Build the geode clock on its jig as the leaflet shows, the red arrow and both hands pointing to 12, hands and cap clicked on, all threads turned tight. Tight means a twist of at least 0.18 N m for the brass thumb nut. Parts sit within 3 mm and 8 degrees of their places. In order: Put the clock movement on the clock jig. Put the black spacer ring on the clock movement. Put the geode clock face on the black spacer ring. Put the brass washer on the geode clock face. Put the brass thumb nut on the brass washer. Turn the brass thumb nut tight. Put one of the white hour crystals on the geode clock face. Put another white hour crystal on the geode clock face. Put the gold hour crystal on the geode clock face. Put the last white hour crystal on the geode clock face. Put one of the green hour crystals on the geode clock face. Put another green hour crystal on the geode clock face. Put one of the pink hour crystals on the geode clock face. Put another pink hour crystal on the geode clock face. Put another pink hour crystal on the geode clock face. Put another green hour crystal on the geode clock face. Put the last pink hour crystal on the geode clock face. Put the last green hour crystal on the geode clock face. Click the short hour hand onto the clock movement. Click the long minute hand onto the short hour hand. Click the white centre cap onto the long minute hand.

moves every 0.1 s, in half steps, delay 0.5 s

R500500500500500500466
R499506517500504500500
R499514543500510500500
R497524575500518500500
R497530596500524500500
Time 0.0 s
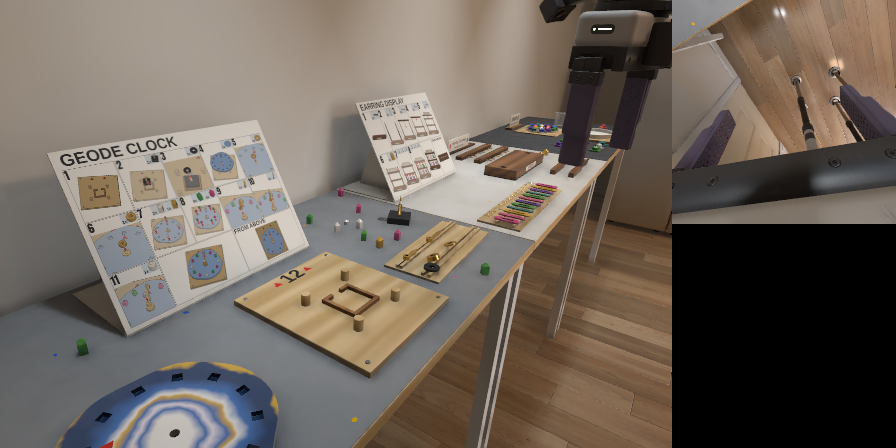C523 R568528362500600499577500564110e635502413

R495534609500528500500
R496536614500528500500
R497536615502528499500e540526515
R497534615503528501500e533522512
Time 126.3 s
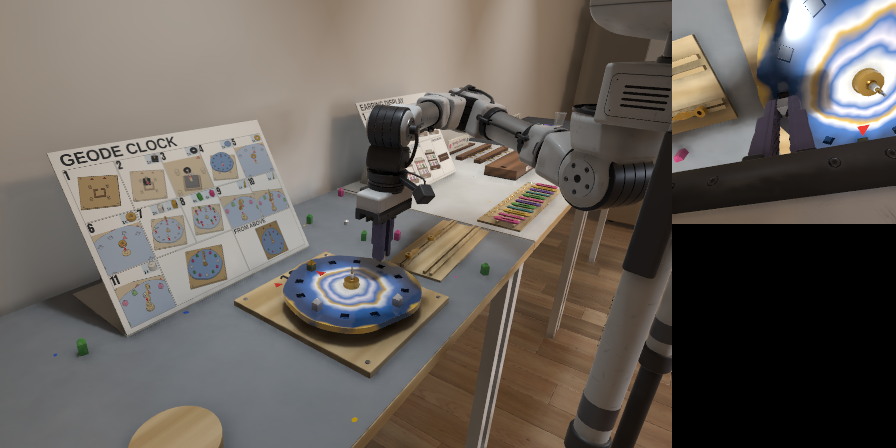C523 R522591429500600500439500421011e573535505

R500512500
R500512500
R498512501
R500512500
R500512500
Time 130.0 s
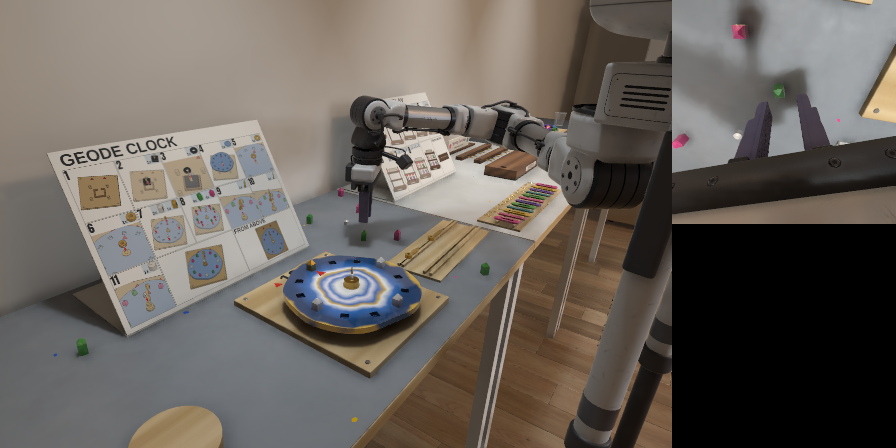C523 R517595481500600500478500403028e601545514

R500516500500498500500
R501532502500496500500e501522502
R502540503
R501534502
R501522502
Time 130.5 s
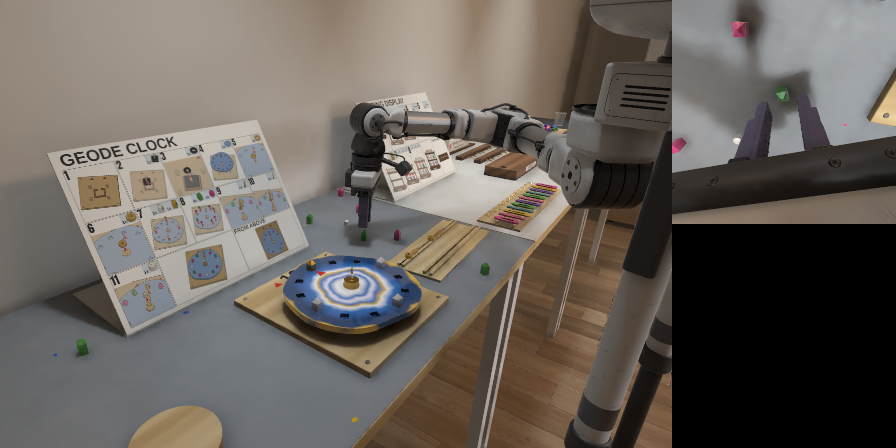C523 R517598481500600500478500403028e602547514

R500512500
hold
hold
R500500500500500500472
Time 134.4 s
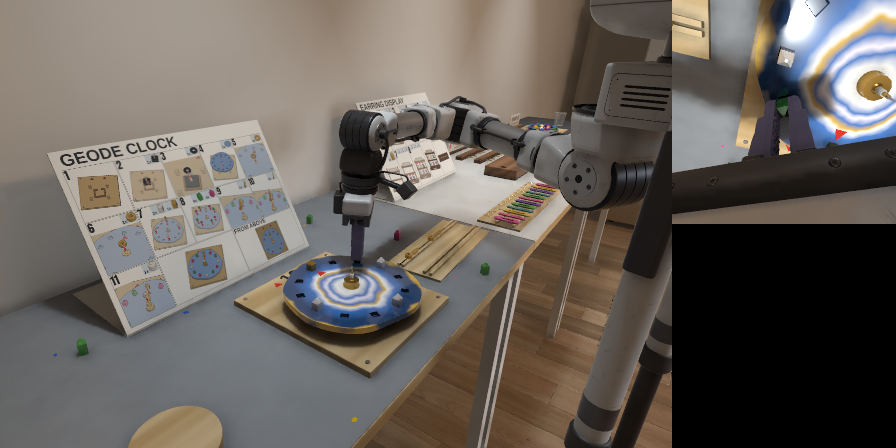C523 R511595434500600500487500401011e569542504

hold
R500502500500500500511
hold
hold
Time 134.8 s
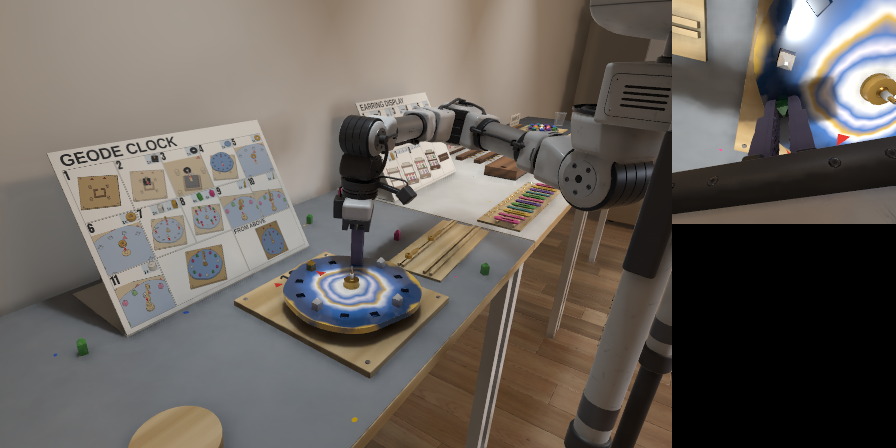C523 R512597434500600500487500401011e569543504

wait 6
R499472503
R496446512500500500506
R484442543500504500500
R473458574500508500500e528488511
R465478595499512498500e533502515
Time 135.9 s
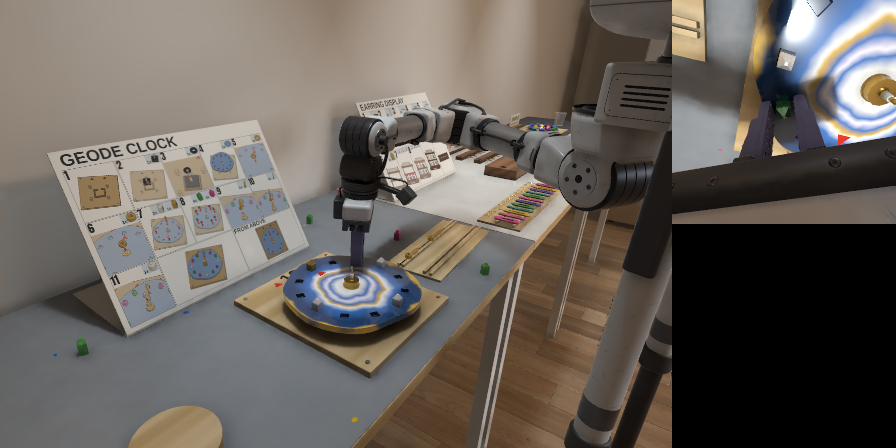C523 R512597434500600500487500401022e569543504

R461492600500516500500e529506513
R460498603502516499500
R460498603502516499500
R460498603500516500500
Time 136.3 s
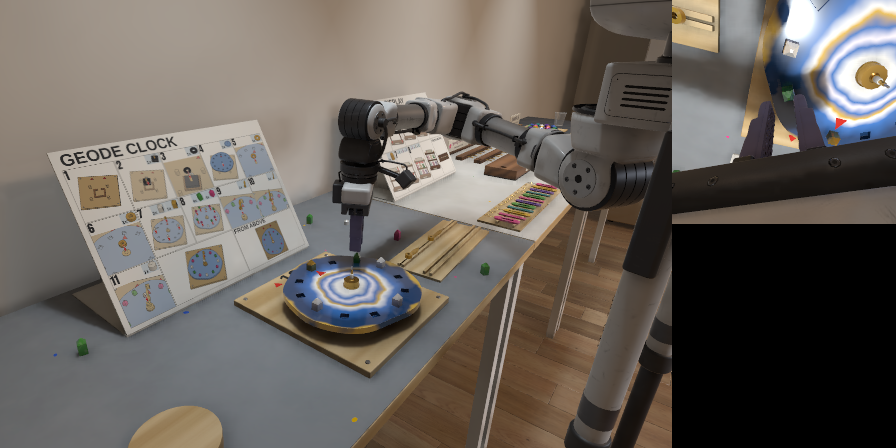C523 R510589437500600500486500401022e571539505

R460500603501518502500
R460502603501518502500
R461504600501516502500
R461510600500516500500
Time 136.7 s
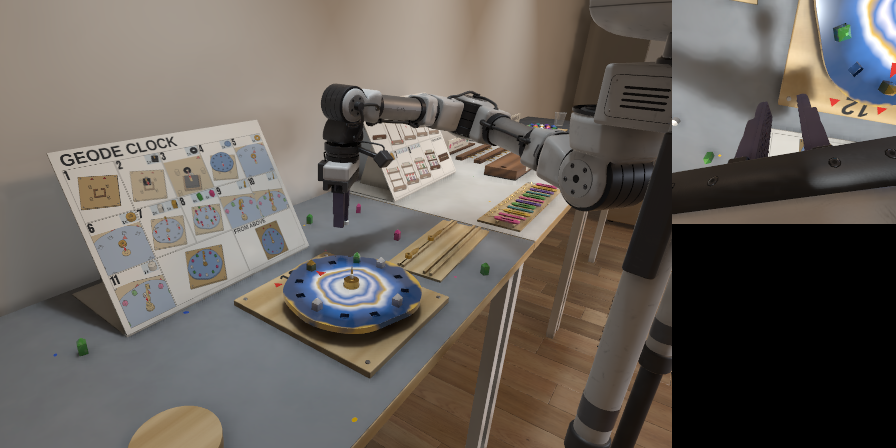C523 R503586457500600500476500403028e577539507

R460516598500516500500
R462528594501512502500
R466540585501508502500
R476548560
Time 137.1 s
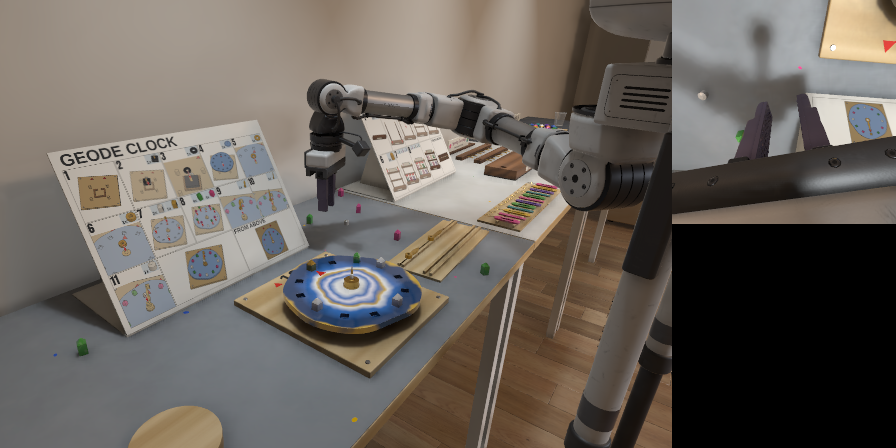C523 R494586478500600500465500406028e579539508

R487544532
R495530510
hold
hold
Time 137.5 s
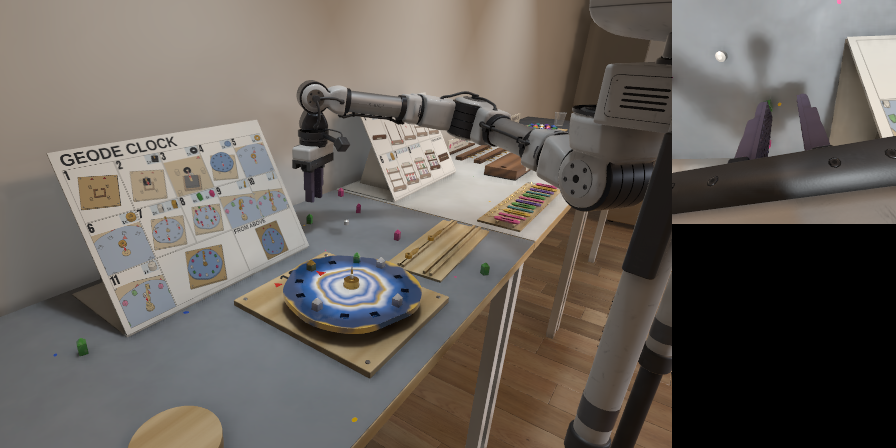C523 R487589498500600499455499411028e576541507

hold
hold
R500516500500488500500
R503532501500480500500
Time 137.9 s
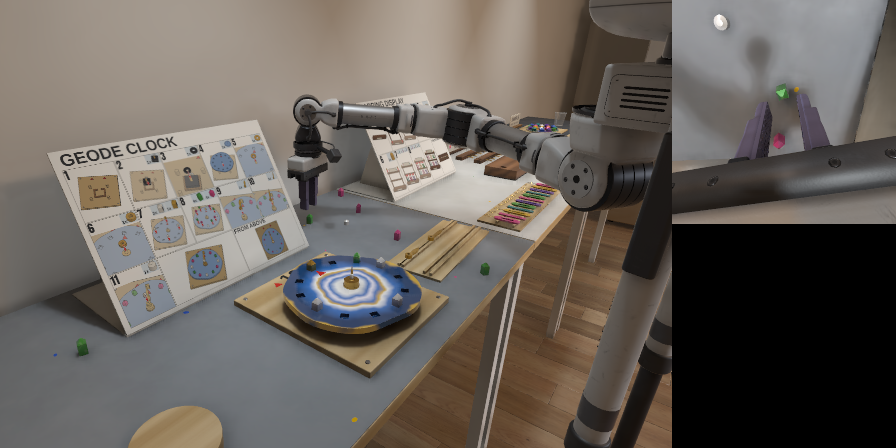C523 R483598506500600499454500411028e574544507

R503538501500484500500
R503532501e502524503
R501522502500498500500
R500514500
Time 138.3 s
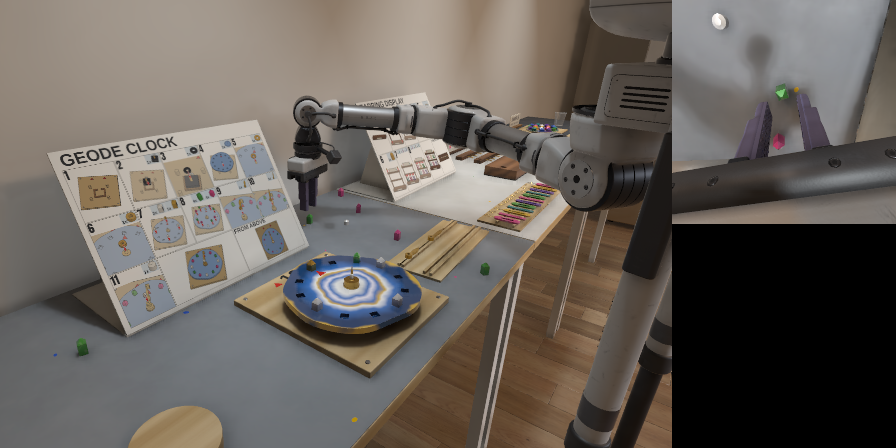C523 R483598506500600500454500411028e574545507

hold
hold
R500498500500500500472
hold
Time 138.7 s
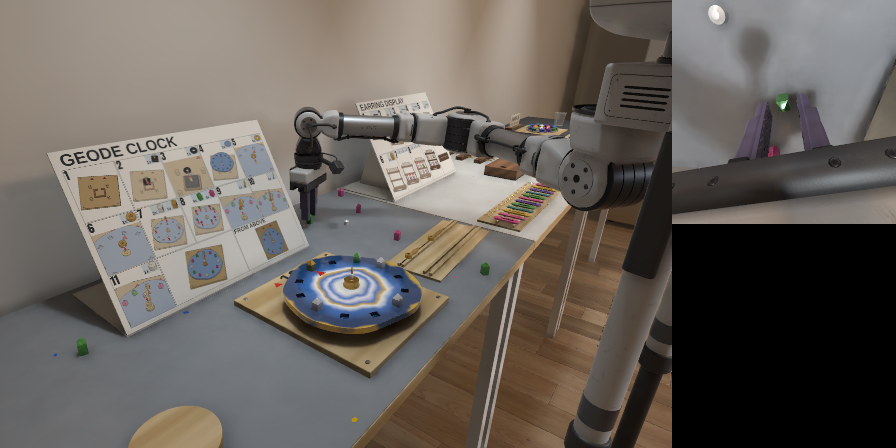C523 R484605506500600500463500407028e574548507

hold
hold
hold
hold
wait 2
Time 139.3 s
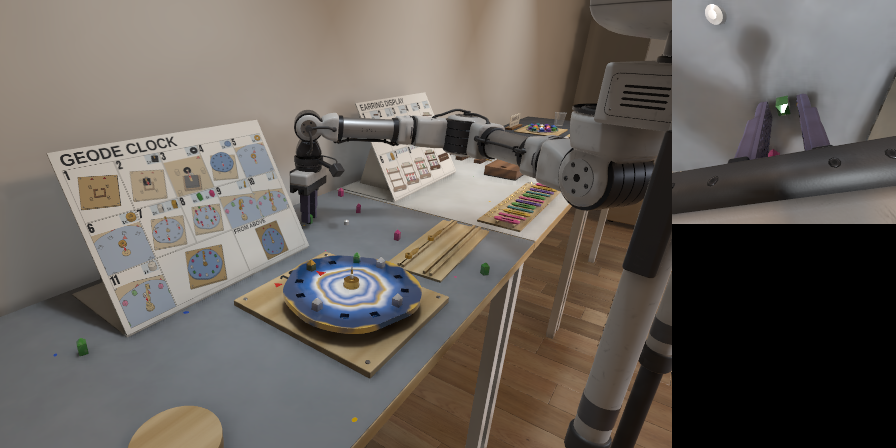C523 R484606506500600500463500407028e574549507

hold
hold
R502470499
R503436493
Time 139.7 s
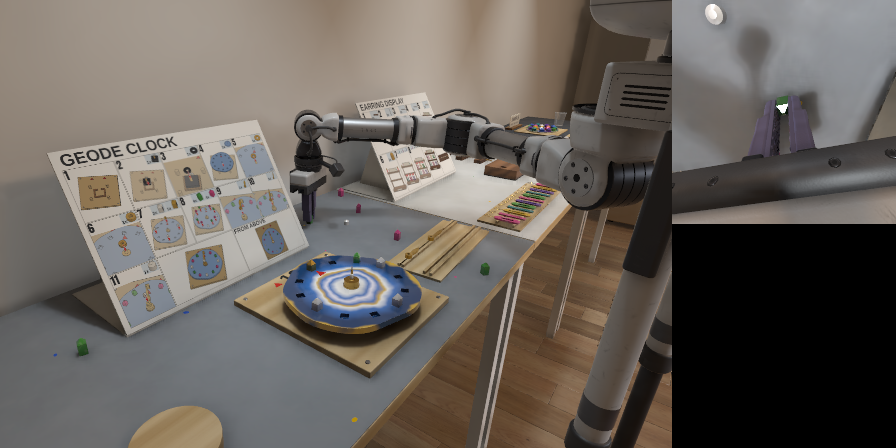C523 R484606506500600500463500407011e574549507

R508408479
R512406459
R520428431
R526456406
R527482389
R520494384
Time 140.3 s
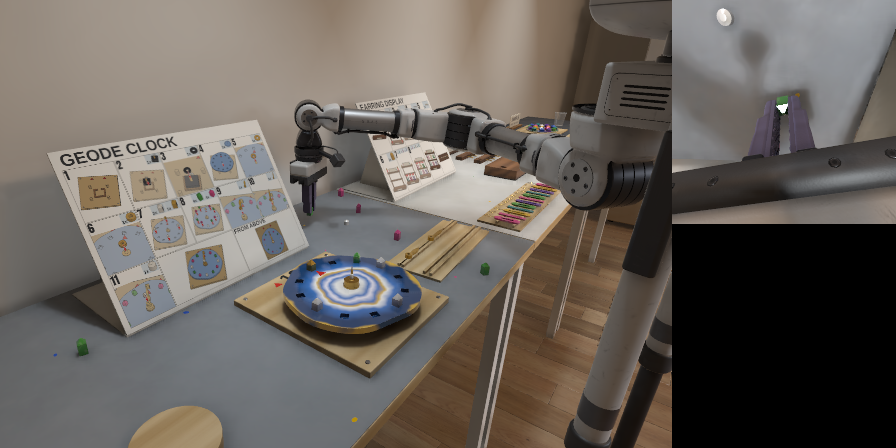C523 R484598505500600500463500407011e575546507

R510502380500494500500
R502502379500488500500
R498502379500486500500e450504477
R493500379499486498500
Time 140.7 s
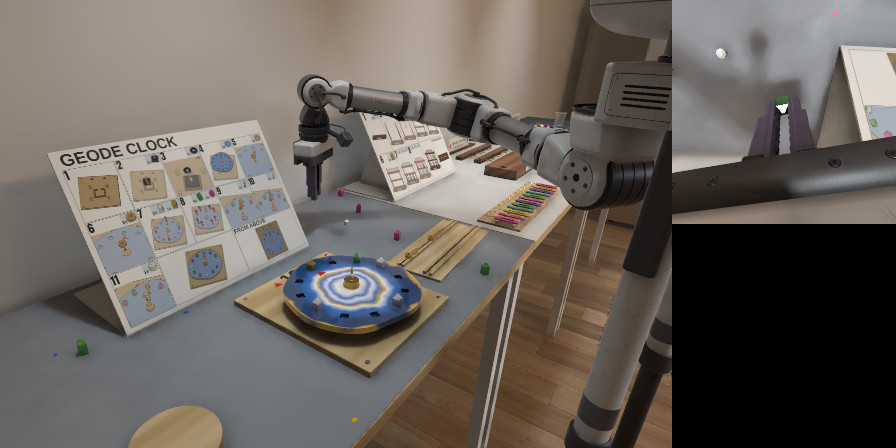C523 R488584490500600500463500407011e577539507

R492502380499484498500
R490500381500484500500
R490502381498484501500
R488506383498486501500
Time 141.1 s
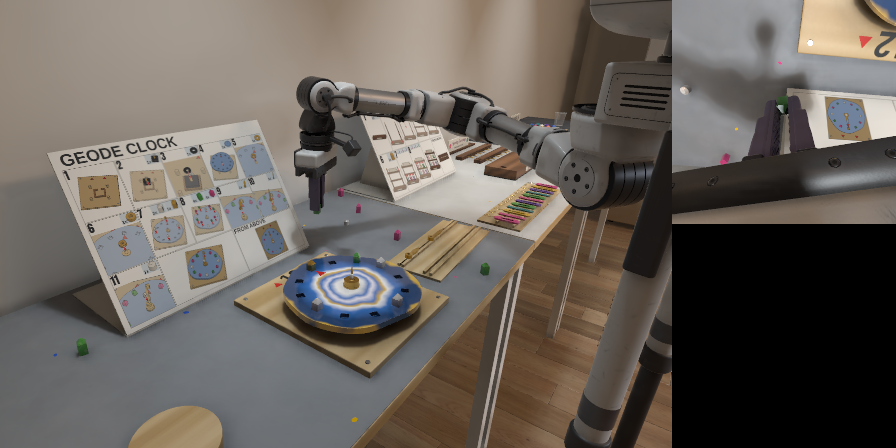C523 R490584466500600500468500405011e573537506

R488512383498488501500
R490520389500490500500
R492530415
R494534445
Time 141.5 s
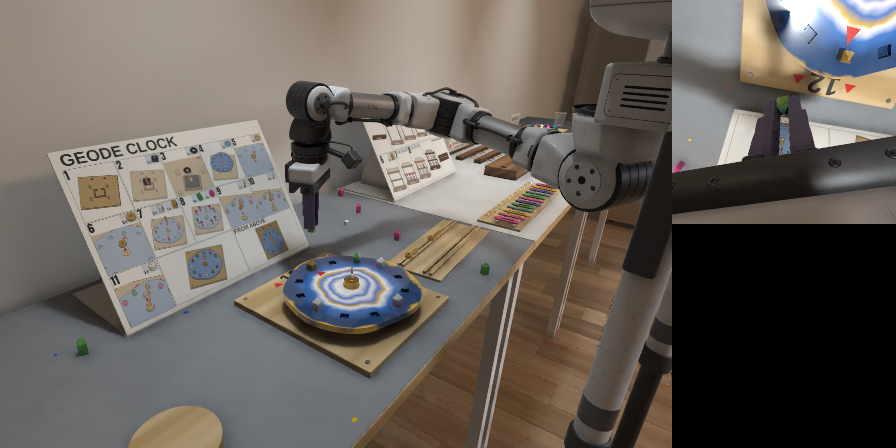C523 R489584442500600501478501402011e561537499

R497524476
R499510491
hold
R500500500500498500500
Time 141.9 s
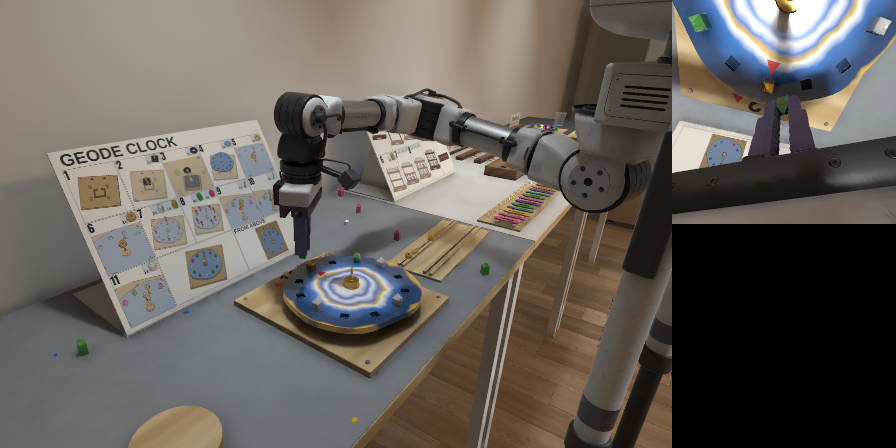C523 R487588418500600501486501401011e545537486

hold
hold
R499502503
R498506504
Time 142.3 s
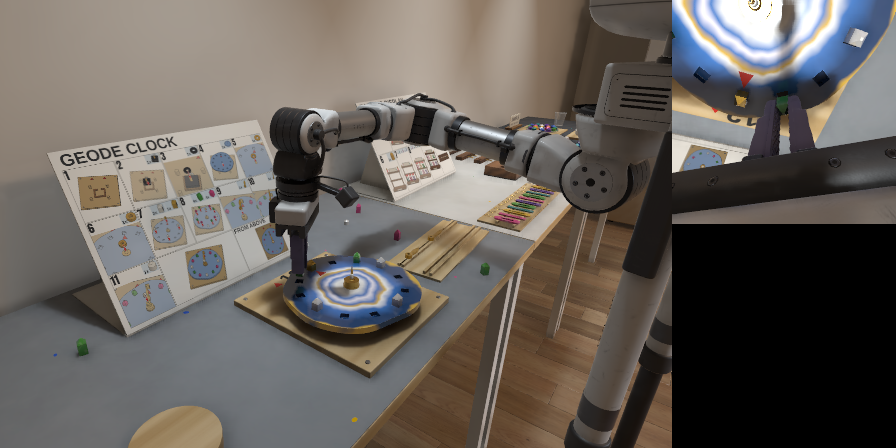C523 R486591414500600500486500401011e543539484

R497510502
R498512501
R500512500
R500512500
R500512500
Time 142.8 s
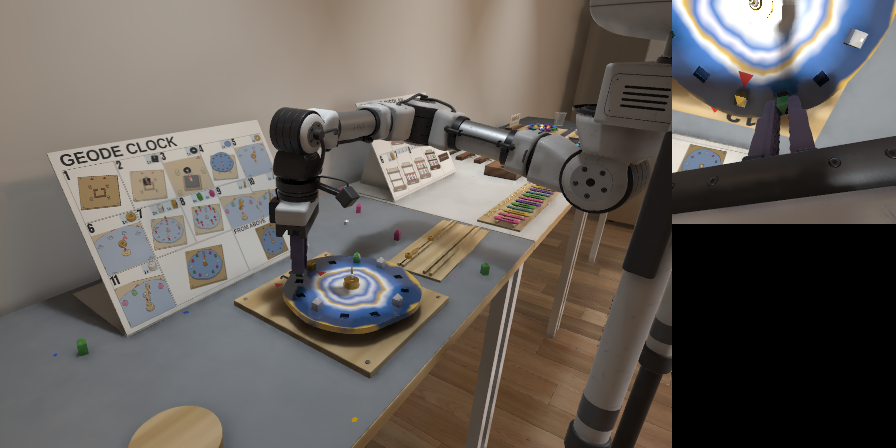C523 R486592415500600500487500401011e544539485

R500512500
R500512500
hold
hold
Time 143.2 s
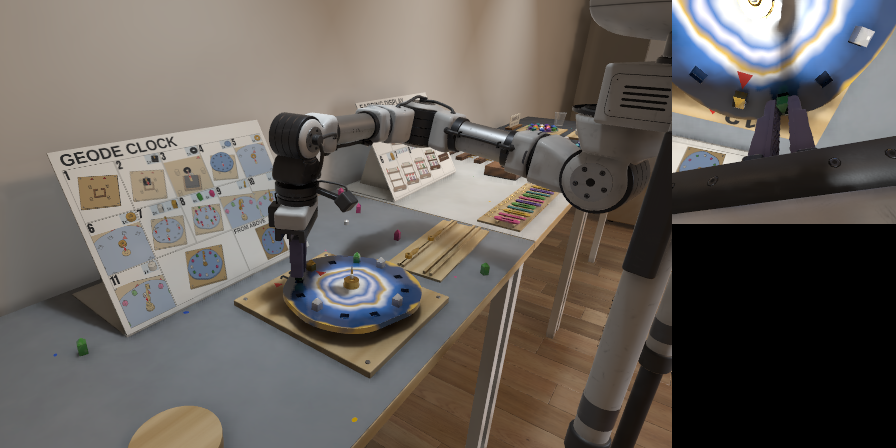C523 R486594415500600500487500401011e543540485

hold
R500502500500500500511
hold
hold
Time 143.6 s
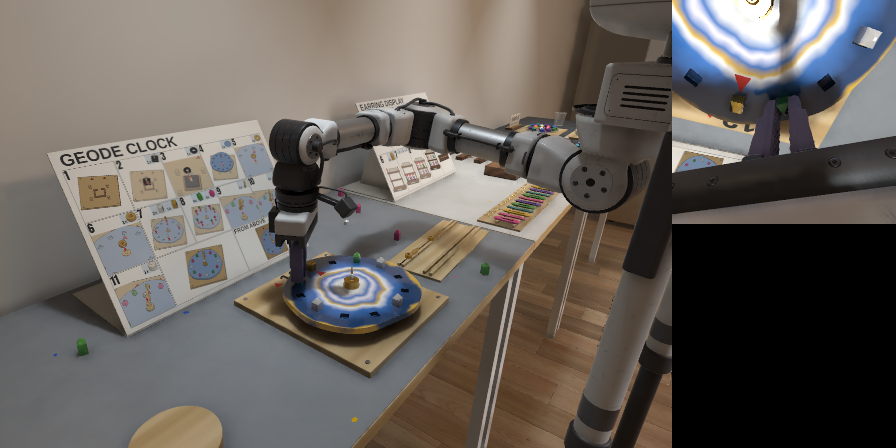C523 R486596415500600500487500401011e543541485

hold
hold
hold
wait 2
R500470504
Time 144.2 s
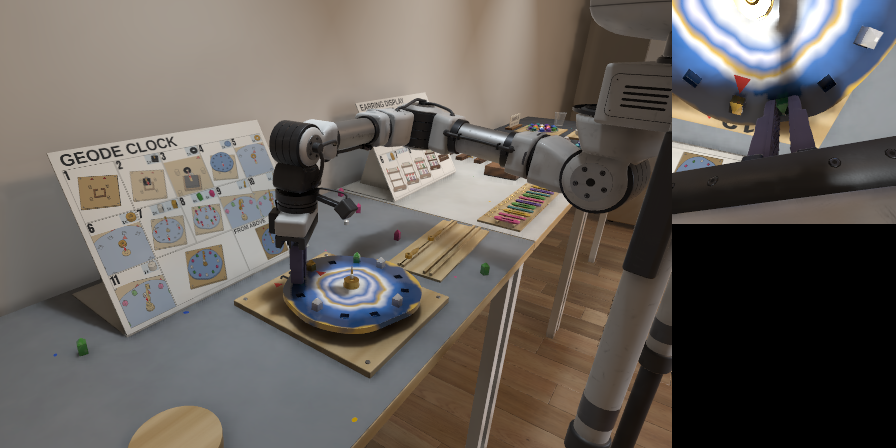C523 R486596415500600500487500401018e543541485

R502444515500496500506e510482508
R505442549500474500500
R507464580500448500500
R510482602500426500500
R511492604499414498500
R511498604501406497500
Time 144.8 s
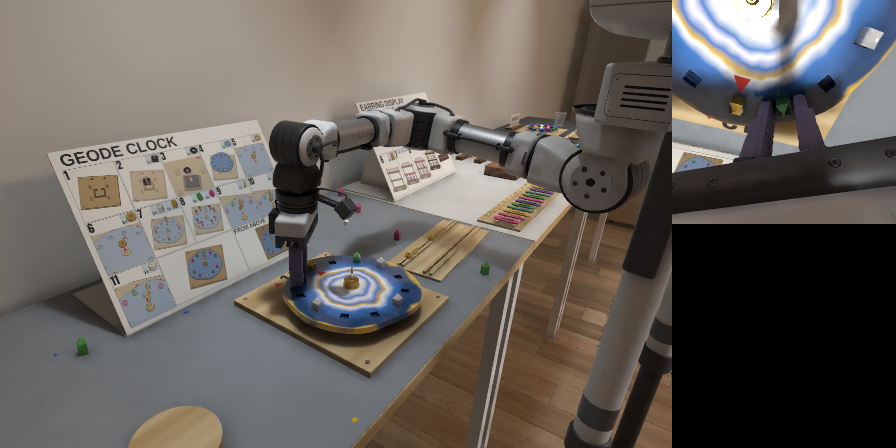C523 R486595415500600500487500401022e544540485

R508500603502404499500
R508500603502404499500e554492534
R508500603502404499500e559488534
R507498602500404500500e553492528
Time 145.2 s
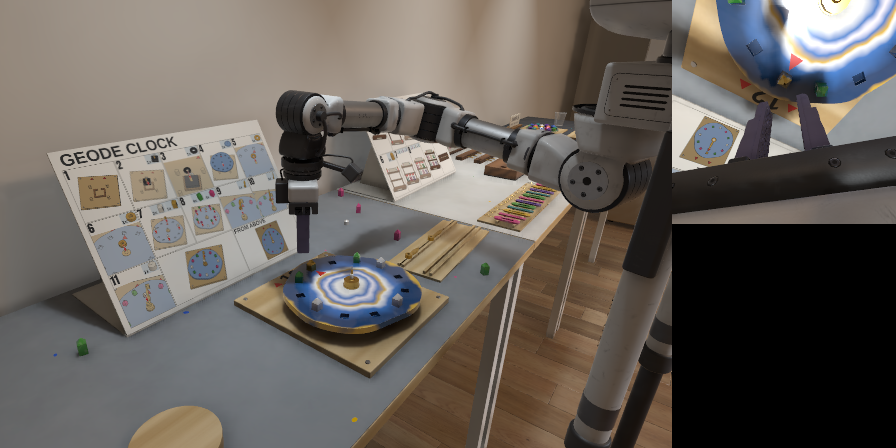C523 R487586429499600500518500402028e551539492

R502500602500404500500e543506523
R496500604502404499500e535512518
R489500603502410499500
R480500604500438500500
